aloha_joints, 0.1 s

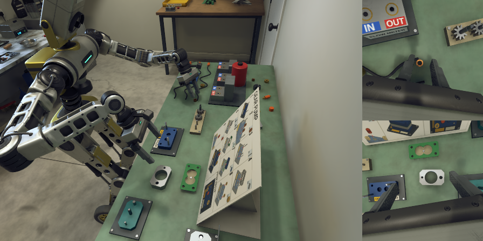R joints 46 82 -38 120 -108 78 39, 439 -371 1004, 47 -2 -88, -6 -100 0, 110. L joints 53 23 -45 85 -131 84 5, 572 104 905, 36 -26 -90, -59 -81 0, 34. Torso joints 409. Base. Camera 597 -886 1558, -8 76 -65, 100 6 -6
[0.918, 0.406, -0.785, 1.491, -2.285, 1.468, 0.080, 0.31, 0.809, 1.431, -0.659, 2.103, -1.882, 1.369, 0.687, 1.00, 0.409, 0.000, 0.000, 0.000]

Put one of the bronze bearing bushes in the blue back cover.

[0.869, 0.405, -0.781, 1.475, -2.313, 1.425, 0.057, 0.31, 0.809, 1.432, -0.660, 2.103, -1.881, 1.368, 0.687, 1.00, 0.409, 0.000, 0.000, 0.000]
